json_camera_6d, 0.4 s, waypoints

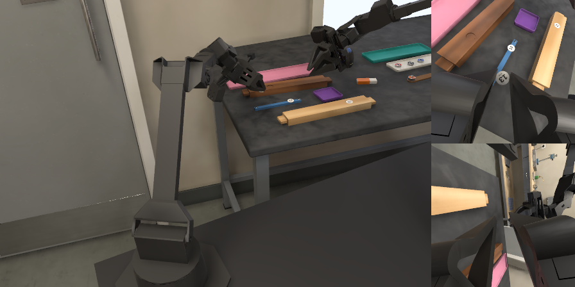R 272 -210 1155, -74 67 -8, -45 -59 -67, 20. L 131 -165 1196, 64 40 66, 47 46 -75, 19. Camera 626, -9 -82 -56
{"right": {"position": [0.272, -0.210, 1.155], "rotation": [0.496, 0.461, -0.736, -0.452, -0.586, -0.672], "gripper": 0.020}, "left": {"position": [0.131, -0.165, 1.196], "rotation": [0.603, -0.790, -0.109, 0.474, 0.465, -0.748], "gripper": 0.019}}

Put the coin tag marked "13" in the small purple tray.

{"right": {"position": [0.252, -0.202, 1.150], "rotation": [0.497, 0.461, -0.735, -0.453, -0.585, -0.673], "gripper": 0.020}, "left": {"position": [0.196, -0.171, 1.143], "rotation": [0.456, -0.849, -0.268, 0.453, 0.481, -0.751], "gripper": 0.016}}
